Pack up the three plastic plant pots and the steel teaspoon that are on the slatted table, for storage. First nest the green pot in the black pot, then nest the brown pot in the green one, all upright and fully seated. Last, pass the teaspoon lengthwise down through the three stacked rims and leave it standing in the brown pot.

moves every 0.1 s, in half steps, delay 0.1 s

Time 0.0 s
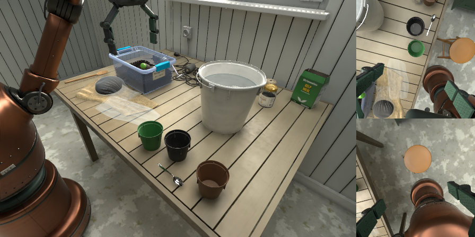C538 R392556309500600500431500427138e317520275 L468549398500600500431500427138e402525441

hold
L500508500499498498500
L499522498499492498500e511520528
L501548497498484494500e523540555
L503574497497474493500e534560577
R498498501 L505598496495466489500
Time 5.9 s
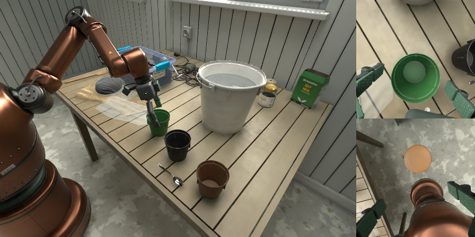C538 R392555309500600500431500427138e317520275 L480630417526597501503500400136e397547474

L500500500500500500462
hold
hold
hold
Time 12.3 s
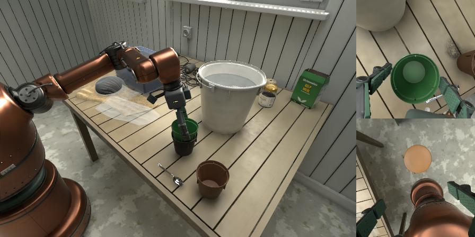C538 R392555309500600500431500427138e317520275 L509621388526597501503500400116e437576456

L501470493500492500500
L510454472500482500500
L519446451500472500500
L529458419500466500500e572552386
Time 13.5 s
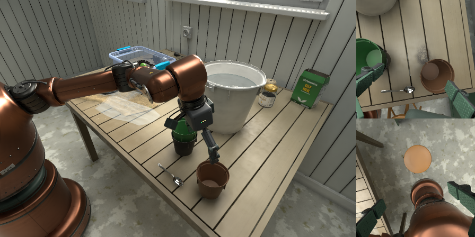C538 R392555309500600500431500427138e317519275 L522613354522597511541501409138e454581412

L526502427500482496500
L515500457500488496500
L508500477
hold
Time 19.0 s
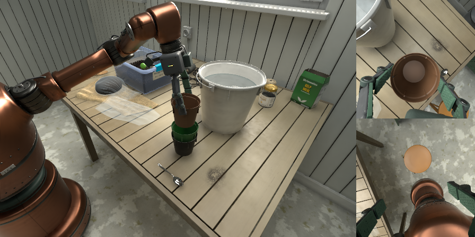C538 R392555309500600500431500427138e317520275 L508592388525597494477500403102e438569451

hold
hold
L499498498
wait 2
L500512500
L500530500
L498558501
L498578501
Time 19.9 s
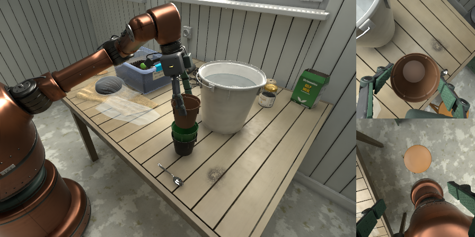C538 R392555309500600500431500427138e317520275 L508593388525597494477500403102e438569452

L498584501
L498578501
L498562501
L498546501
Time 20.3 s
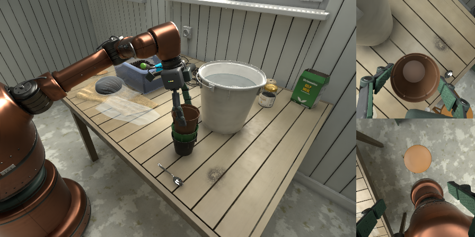C538 R392555309500600500431500427138e317520275 L509606388525597494477500403102e436570456

L498528501
hold
hold
hold
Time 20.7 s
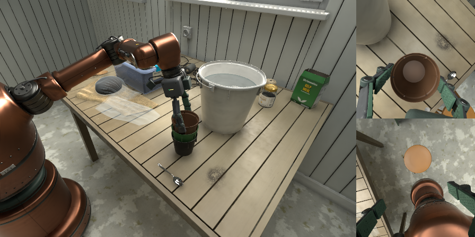C538 R392555309500600500431500427138e317520275 L508612388525597494477500403102e434570457

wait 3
L498500501
hold
hold
L500500500500500500518
hold
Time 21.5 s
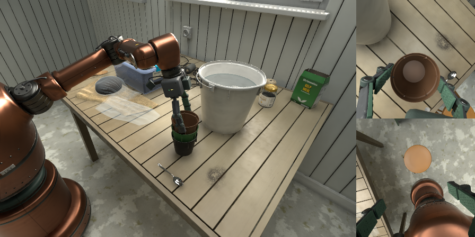C538 R392555309500600500431500427138e317520275 L508612388525597494477500403102e434570457

L500498500
L498492501
L498480501500504500500
L497460499499510498500
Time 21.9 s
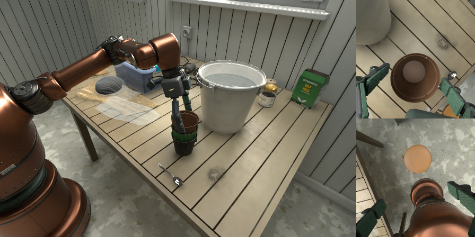C538 R392555309500600500431500427138e317520275 L508611388525597494477500403120e434570457

L496428495498520496500
L488404486498528494500
L466406460495536493500
L441430431495542493500
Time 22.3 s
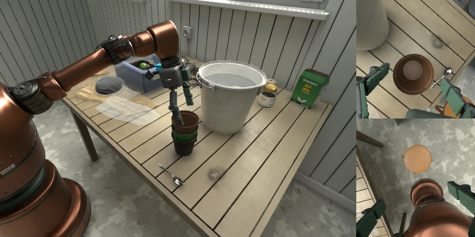C538 R392555309500600500431500427138e317520275 L508601387526596490467500406120e435570457

L420466405497544493500
L409496390497542493500
L403516386497540493500
L402530384495538493500e505498491
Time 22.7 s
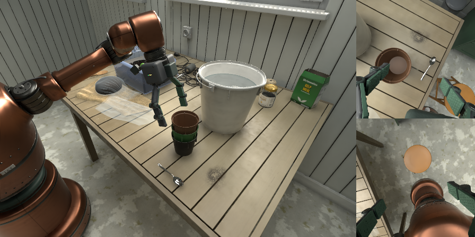C538 R392555309500600500431500427138e317520275 L497596373527595483447500415120e436569455

L408552393495536493500
L419576404494534496500
L441606429495528498500
L465630456496520500500
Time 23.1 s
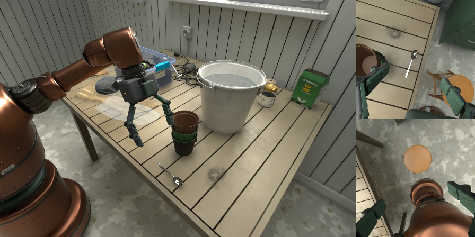C538 R392555309500600500431500427138e317520275 L483604357527593476432501427120e437569454

L488640486497512499500
L504638505
L511616515
L511590515
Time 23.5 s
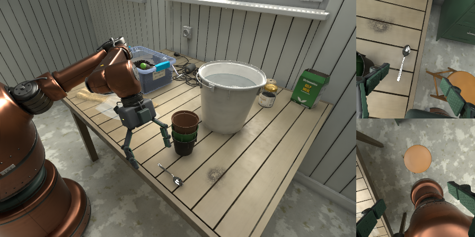C538 R392555309500600500431500427138e317520275 L481624354526593473427501432120e436571456

L507556512
hold
L502512504
hold
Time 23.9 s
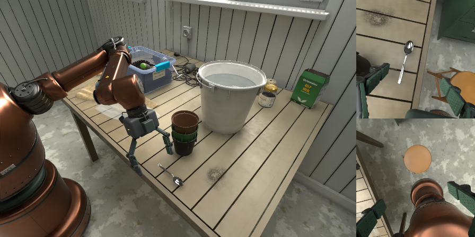C538 R392555309500600500431500427138e317520275 L482633356526593473427500432120e434572458

hold
hold
L500506500500500500460
L504516498500498500460
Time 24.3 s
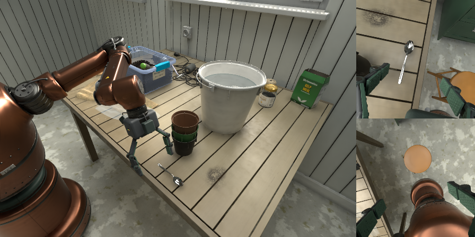C538 R392555309500600500431500427138e317520275 L482634356526593473427500432120e434572458

L509530501500498500460
L514542503500498500460
L521548509500498500460
L526548515500500500460
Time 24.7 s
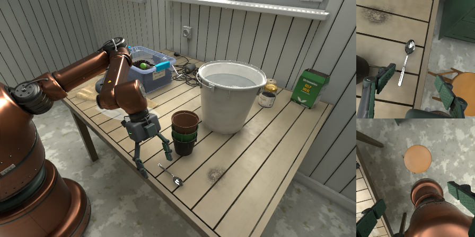C538 R392556309500600500431500427138e317520275 L484638356526593473428500431092e435572458

L529542518500500500460
L531534522500500500460
L524524521500500500460
L518516517500500500460
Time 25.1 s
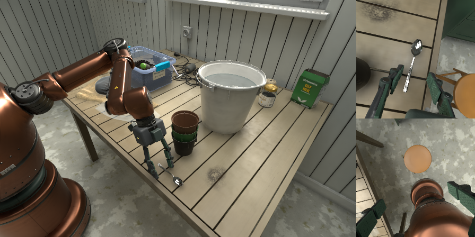C538 R392555309500600500431500427138e317520275 L488645358526593473428500431056e435573458

L509510511500500500460
L505506507499500498460
L501504502499500498466
hold
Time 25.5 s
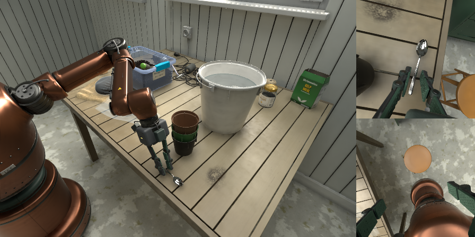C538 R392555309500600500431500427138e317520275 L490646360526593473428500431020e435573458

hold
hold
L500482500
L500460500
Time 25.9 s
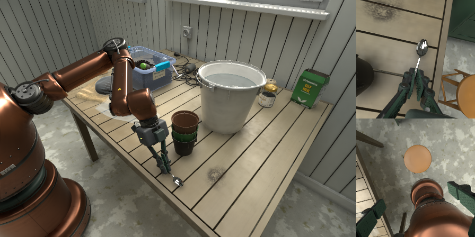C538 R392555309500600500431500427138e317520275 L490647360526593473428500431006e435573459

L501422502503502501500
L502392506507504501500
L507368512515508505500
L511358521523514508500
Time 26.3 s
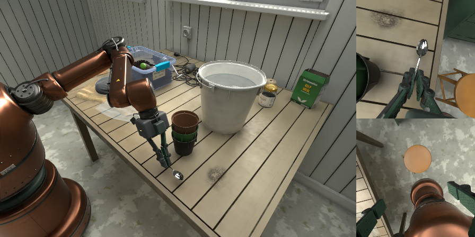C538 R392555309500600500431500427138e317520275 L490636361526593474427501432006e434572459

L514358529532520509500e537498443
L517366536539524510500e544494428
L518380538543526510500e547494416
L521394539546528511500
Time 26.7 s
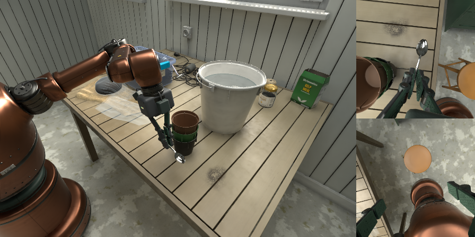C538 R392555309500600500431500427138e317520275 L493615365519597486420508440006e438572453

L520412537544526512500
L519426535541526511500e534486415
L517438532539524510500e515462431
L517448530535522507500e499436444
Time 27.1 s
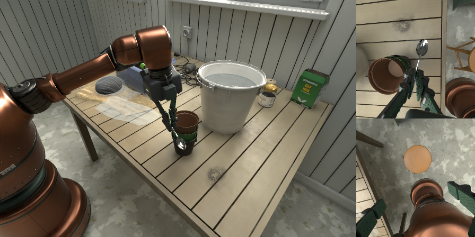C538 R392556309500600500431500427138e317520275 L496602371512599505412513454006e445571440

L516454528533520506500e487420453
L517454530533520506500e479412455
L518452534535522507500e474406448
L522450538538524508500e469404441
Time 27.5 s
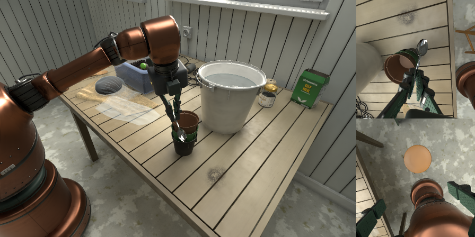C538 R392555309500600500431500427138e317520275 L499595375509597521407516468006e444561431

L524448542542526508500e467408436
L525448544545526510500e467416429
L525450546545528510500e469428431
L525452544545528510500e472442433
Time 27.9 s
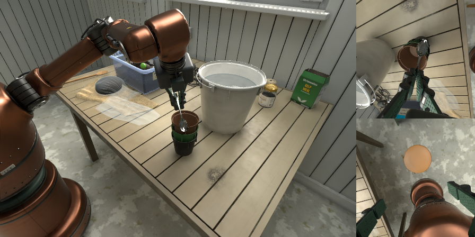C538 R392555309500600500431500427138e317520275 L502588381508591540403516484006e440547422

L525454544545528510500e477454438
L524458542545528510500e481464443
L522462538546528511500e483474453
L520472533546528511500e490484461
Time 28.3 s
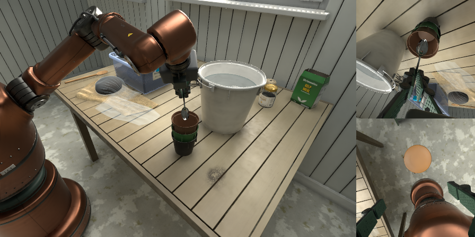C538 R392556309500600500431500427138e318520275 L506581387511580559401512502006e436539412

L515488526543528510500e497492471
L512502519541526509500
L507512512534522508500
L505514507524516505500
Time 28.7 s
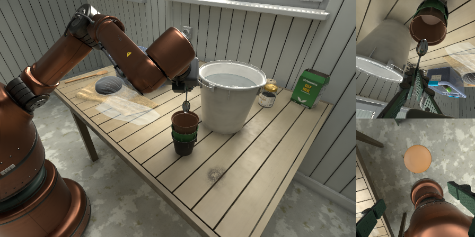C538 R392556309500600500431500427138e317520275 L509579392516566574402504518006e435537407

L502510504
hold
hold
hold
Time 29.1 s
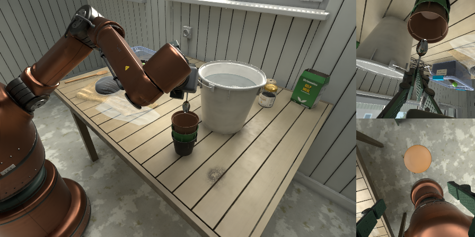C538 R392555309500600500431500427138e317520275 L509581392519560578403500524006e435537406

hold
L498514501
L497530499e512514508
L497558499e521528513
L498582501e524532512
